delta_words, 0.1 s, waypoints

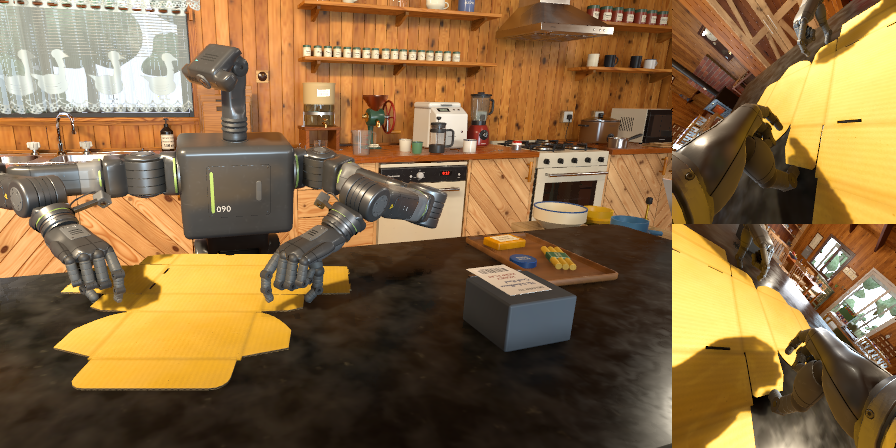R -391 334 722, 21 97 -14, 80 -26 -54, 42, tips 14 7 118, 15 85 119, 6 43 75, -10 40 66, -21 39 59. L -77 334 727, -20 97 -15, 79 25 56, 42, tips 14 -8 118, 15 -86 119, 6 -43 75, -10 -40 66, -21 -39 59. Base. Camera 353, 0 27 96, 100 -1 0

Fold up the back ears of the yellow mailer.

R right 6 tipaway 0 open 1t501500500i500500500m500500500r500500500l500500500 L left 6 down 1 near 1 tipaway 0 open 1t500500500m500500500r500500500l500500500 B500500500
